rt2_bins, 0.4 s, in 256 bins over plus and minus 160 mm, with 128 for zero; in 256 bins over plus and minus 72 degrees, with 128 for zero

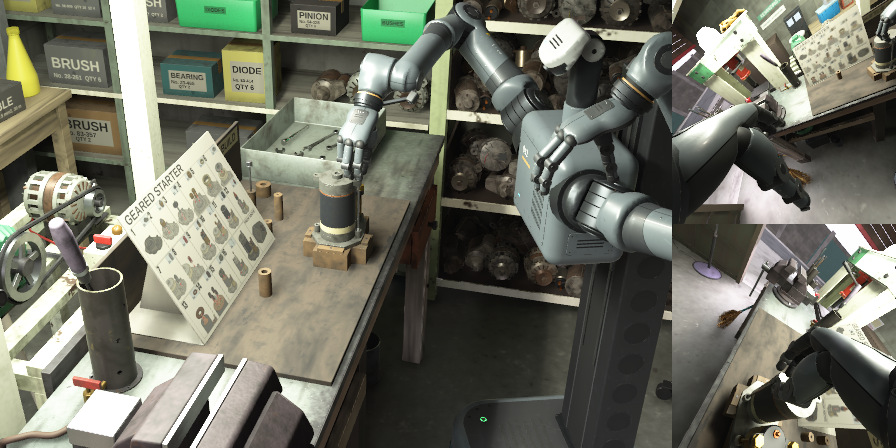R 490 -78 1028, 4 3 -100, 54 84 4, 19, tips 17 29 124, 25 64 124, 6 64 124, -13 40 67. L 207 422 1249, 0 1 -100, -100 0 0, 96, tips 17 13 122, 29 -106 123, 6 -107 125, -18 -107 121. Base. Camera 675 1584 1848, -7 -87 -49, -100 8 -1

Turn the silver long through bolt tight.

0 129 127 128 128 129 203 206 128 128 128 128 128 128 128 128 128 128 128 128 128 128 128 128 128 128 0 128 128 128 128 128 128 128 128 128 128 128 128 128 128 128
